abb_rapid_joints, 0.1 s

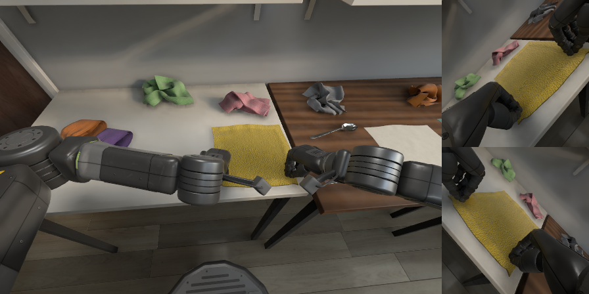R joints 69 78 -71 141 -134 63 -124, 398 -238 17, 3 1 -100, 97 26 3, 0, tips 14 47 124, 21 52 126, 4 49 125, -13 47 122, -28 49 109. L joints 87 18 -90 125 39 -94 89, 402 -36 18, 3 0 -100, -96 27 -3, 0, tips 14 -44 123, 21 -50 125, 4 -47 124, -13 -47 122, -28 -49 109. Torso joints 175. Base. Head -5 42. Camera 162 -9 468, 61 -6 -79, -9 -100 1
T_ROB_R: MoveAbsJ [69.2,78.2,-71.2,141.3,-134.0,62.6,-124.1], vmax, fine, tool0;
T_ROB_R: g_MoveTo 0.0;
T_ROB_R: Set_thumb [13.6,46.5,123.7];
T_ROB_R: Set_index [21.1,52.0,126.0];
T_ROB_R: Set_middle [4.2,48.9,125.2];
T_ROB_R: Set_ring [-12.5,47.0,121.9];
T_ROB_R: Set_little [-27.9,48.8,109.2];
T_ROB_L: MoveAbsJ [87.5,17.6,-90.1,125.2,39.2,-94.0,88.8], vmax, fine, tool0;
T_ROB_L: g_MoveTo 0.0;
T_ROB_L: Set_thumb [14.3,-43.9,122.7];
T_ROB_L: Set_index [21.3,-49.9,125.5];
T_ROB_L: Set_middle [3.9,-46.8,123.9];
T_ROB_L: Set_ring [-12.8,-47.4,121.8];
T_ROB_L: Set_little [-27.6,-49.0,109.4];
Set_torso [174.6];
Set_base [0.0,0.0,0.0];
Set_head [-5.0,41.9];

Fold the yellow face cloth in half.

T_ROB_R: MoveAbsJ [69.6,77.9,-71.2,141.1,-133.1,63.3,-124.6], vmax, fine, tool0;
T_ROB_R: g_MoveTo 3.1;
T_ROB_R: Set_thumb [15.6,33.5,124.7];
T_ROB_R: Set_index [21.1,63.1,126.0];
T_ROB_R: Set_middle [4.2,63.9,126.2];
T_ROB_R: Set_ring [-13.5,62.0,122.9];
T_ROB_R: Set_little [-29.9,66.8,110.2];
T_ROB_L: MoveAbsJ [87.7,17.4,-89.8,125.2,39.6,-94.2,88.8], vmax, fine, tool0;
T_ROB_L: Set_thumb [15.3,-32.9,123.7];
T_ROB_L: Set_index [21.3,-60.9,126.5];
T_ROB_L: Set_middle [2.9,-61.8,125.9];
T_ROB_L: Set_ring [-13.8,-67.4,123.8];
T_ROB_L: Set_little [-29.6,-64.9,110.4];
Set_base [0.0,0.2,0.0];
